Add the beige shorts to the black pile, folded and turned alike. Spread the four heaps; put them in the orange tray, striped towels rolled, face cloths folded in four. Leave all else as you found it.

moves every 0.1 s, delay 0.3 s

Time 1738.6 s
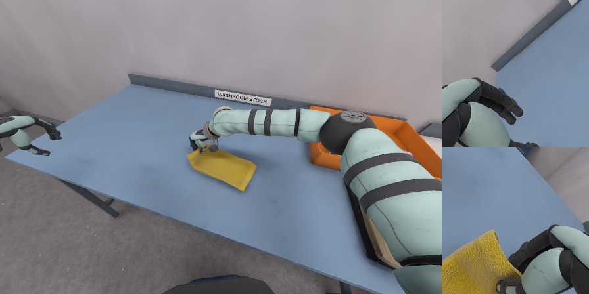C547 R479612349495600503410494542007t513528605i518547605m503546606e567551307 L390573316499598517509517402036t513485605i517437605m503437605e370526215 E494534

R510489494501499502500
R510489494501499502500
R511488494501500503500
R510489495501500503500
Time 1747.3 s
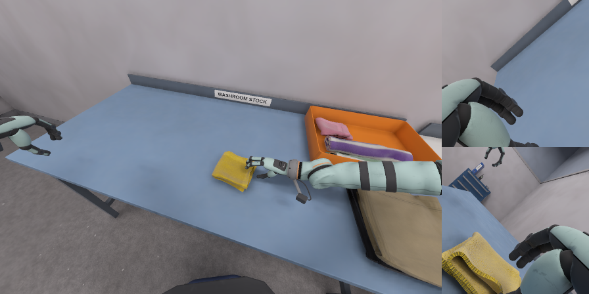C547 R532612324448582524426443535046t512511605i518568605m503568605e621549273 L389573317498598517509517402036t513485605i517437605m503437605e370526215 E494534

R504487497498500495500
R501495499
hold
hold
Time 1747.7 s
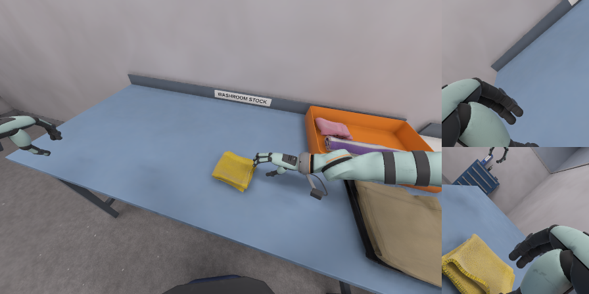C547 R537604322457588521421452537046t512511605i518568605m503568605e623538269 L389573317498598517509517402036t513485605i517437605m503437605e370526216 E494534

R494502501498500497500t500497499i500503500m500503500
R489505503497501494500
R487507505497502493500t500497500
R487507505497502494500
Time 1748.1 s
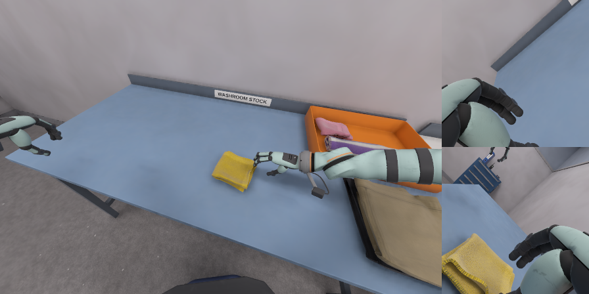C547 R537604322458589520420454538046t512511605i518568605m503568605e622536269 L389573317498598517509517402036t513485605i517437605m503437605e370526215 E494534

R488506505497502494500
R489507504497502493500
R491509503496502492500
R493510503496501492500
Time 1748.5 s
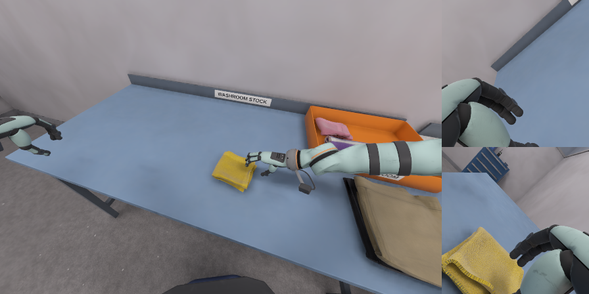C547 R531608325468593516417464542052t512507605i518571605m503571605e618537275 L390573317498598517509517402036t513485605i517437605m503437605e370526215 E494534

R494511502496500492500
R495512502497500493500
R497513501498500495500
R499514499
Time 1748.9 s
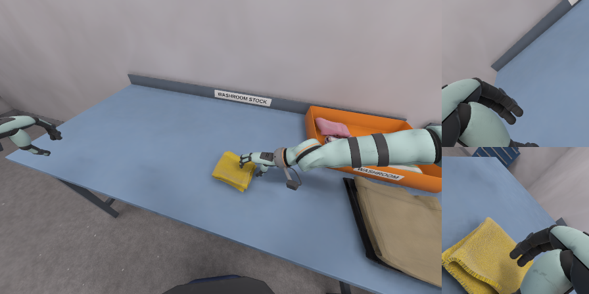C547 R528613327479597510414477545052t512507605i518571605m503571605e612536283 L389573317498598517509517402036t513485605i517437605m503437605e370526215 E494534

R501509498
hold
hold
hold
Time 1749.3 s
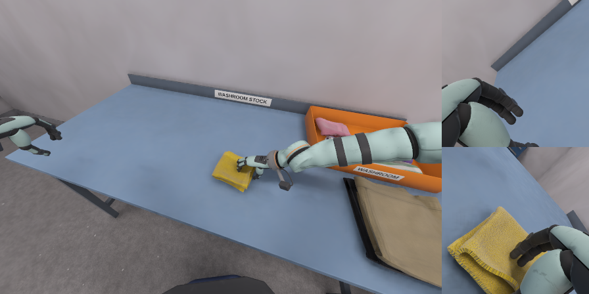C547 R527620327485599508413483546052t512507605i518571605m503571605e608537287 L390573317498598517509517402036t513485605i517437605m503437605e370526215 E494534

R500500500
R500502500
R500503499
R500503498
R501504498
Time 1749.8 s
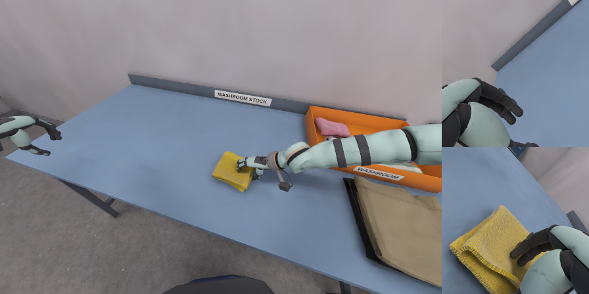C547 R527620327485599508413483546052t512507605i518571605m503572605e608539287 L390573317498598517509517402036t513485605i517437605m503437605e370526215 E494534

R501503499
R500503499
hold
Rm500499501
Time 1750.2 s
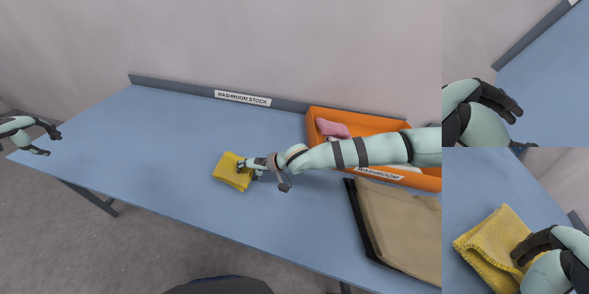C547 R526621327485598508413483546052t512507605i518571605m503572605e608541288 L390573317498598517509517402036t513485605i517437605m503437605e370526215 E494534

Rt501500500
R501503499500500501500t501502500i500496501m500497501
R501503499501500502500t501508500i500491500m500492500
R501503499502500503500t501511500i500488500m500488500
R501503499502500504500i500489500m500487500
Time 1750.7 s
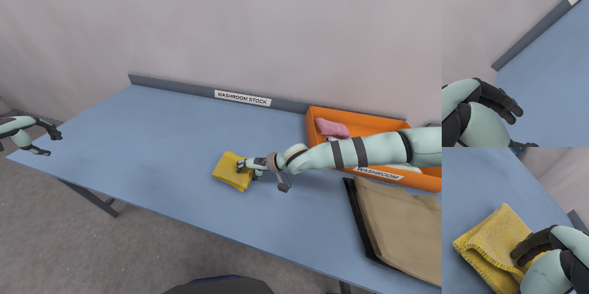C547 R526622327485599508413483546052t512507605i518571605m503571605e608540288 L389573317498598517509517402036t513485605i517437605m503437605e370526216 E494534

R501504500501500504500t501511500i500488500m500487500
R502503500501500504500t500510500i500488500m500488500
R502503499502500504500t500510500i500493499m500499499
R502503499502500503500t500504500m500497499
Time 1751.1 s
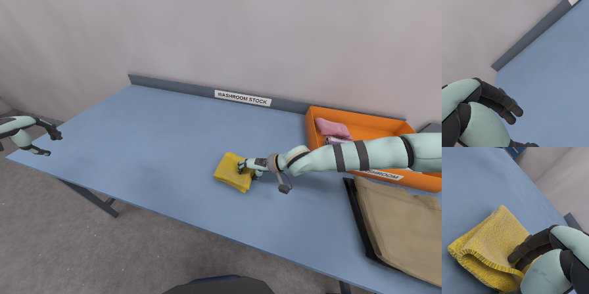C547 R526621327481598510413479545036t513514605i518563606m503563606e610544286 L390573317498598517509517402036t513485605i517437605m503437605e370526216 E494534

R502503499502500503500t501515496i499487496m501491497
R502503499502501503500t503527489i499477492m501486496
R502503499501501504500t505535481i499472487m501483494
R502503499501500504500t504529484i499475489
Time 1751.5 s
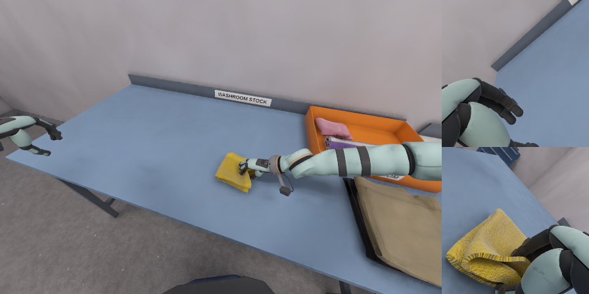C547 R526622327476596513415473544022t512523605i518557606m503558605e613548284 L390573317499598517509517402036t513485605i517437605m503437605e370526216 E494534

R502503499502500503500t503525487i498478490
R502503499502500503500t503522489i499479491m500489496
R502503499502500503500t502520490i499481492
R501503499501500503500t501516493i498484494m499490497
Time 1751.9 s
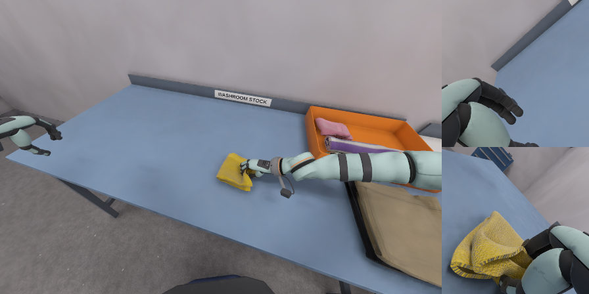C547 R526622327470594515417466544006t513532602i517550604m504551604e615553281 L390573317499598517509517402036t513485605i517437605m503437605e370526216 E494534

R501503499501500503500t501512496i499486496m499492498
Rt501508497i501489496m500493498
Rt501506498i500490497m500494498
Rt500504499i500492498m500495499
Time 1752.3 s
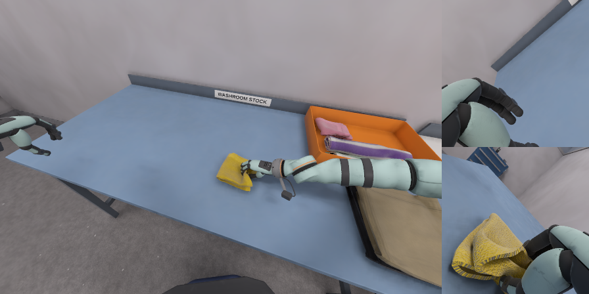C547 R526622327465592518418461543007t513531602i516550605m504551605e617557279 L389573317498598517509517402036t513485605i517437605m503437605e370526216 E494534

Rt500502500i500494499
Rt500502500m500496499
Rt500502500i500495499
Rt500502500i500496499m500497499
Rt500501500i500497499
R501503500500500500500t500501500
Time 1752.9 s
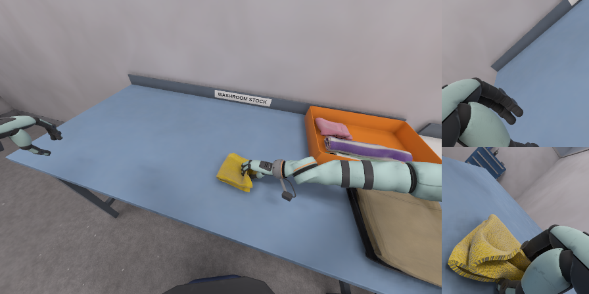C547 R526622327464591519419459542010t513527604i518549606m503550606e618558278 L389573317498598517509517402036t513485605i517437605m503437605e370526216 E494534

R500500500
R500496500500500501500t500501500
R499494500
R499492500501500501500
R499490500
R498490500
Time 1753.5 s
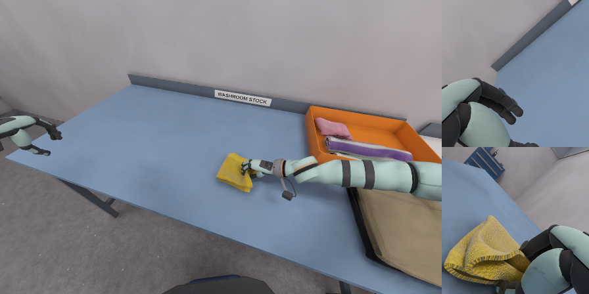C547 R526620327463591519419458542011t513525605i518549606m503549605e618557278 L389573317498598517509517402036t513485605i517437605m503437605e370526216 E494534

R498490500
R498489500500500501500
R497490500
R497491501501500501500
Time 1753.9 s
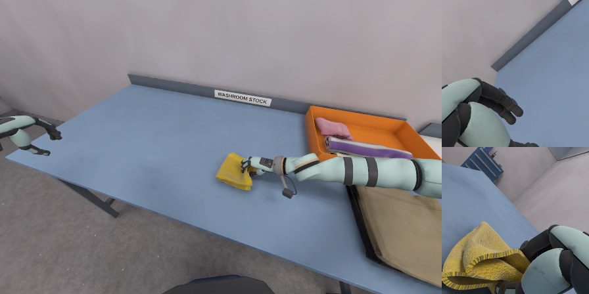C547 R525617328462591520420458542011t513525605i518548606m503549605e618556278 L390573317498598517509517402036t513485605i517437605m503437605e370526215 E494534

R499494500
hold
hold
hold
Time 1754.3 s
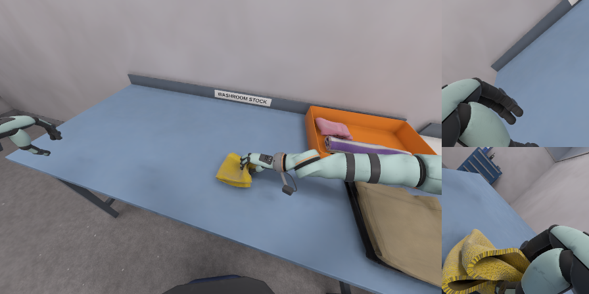C547 R524613328461590520420456542011t513525605i518548606m503549605e618553278 L390573317498598517509517402036t513485605i517437605m503437605e370526215 E494534

hold
R497495500
R495490502500500501500
R494489503
R494489502501500501500
R494489502
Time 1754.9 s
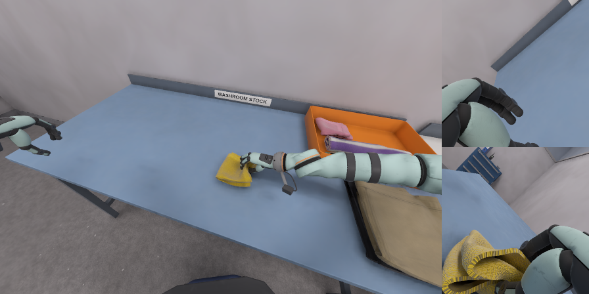C547 R523612329461590520420456542011t513525605i518548606m503549605e617553278 L389573317498598517509517402036t513485605i517437605m503437605e370526215 E494534

R494489502501500502500
R494489503
R494489503501501501500
R493488503501503501500
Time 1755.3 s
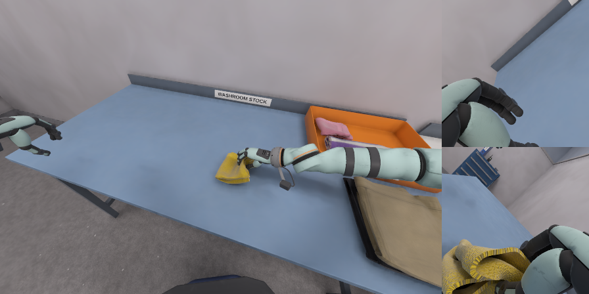C547 R520608330460589521421455541011t513525605i518548606m503549605e616551280 L390573317498598517509517402036t513485605i517437605m503437605e370526215 E494534

R492488502501504501500
R493487502501505501500
R494487503501505502500
R493488503501505502500
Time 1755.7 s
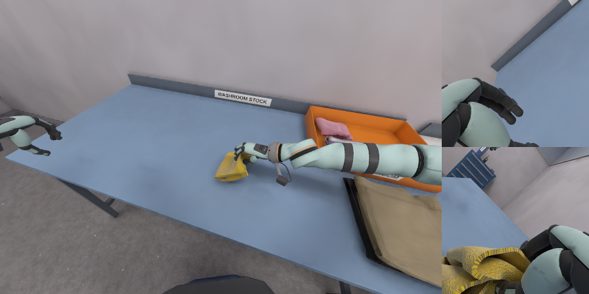C547 R517603332459588523423453542011t513525605i518548606m503549605e615551281 L390573317498598517509517402036t513485605i517437605m503437605e370526215 E494534

R493488502501505501500
R493488502501505501500
R493487502501505501500
R495488501500507501500
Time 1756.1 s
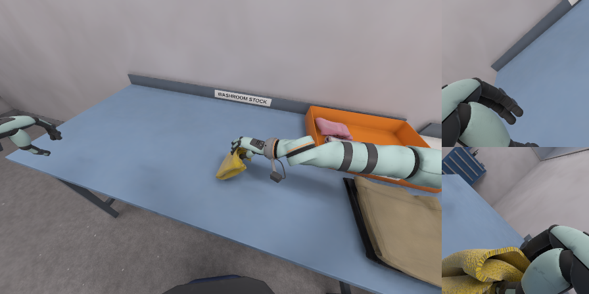C547 R514598334459587527427451547011t513525605i518548606m503549605e615555282 L390573317498598517509517402036t513485605i517437605m503437605e370526215 E494534

R497488500500508500500
R497487500500508500500
R497487500501508500500
R498488500501509500500
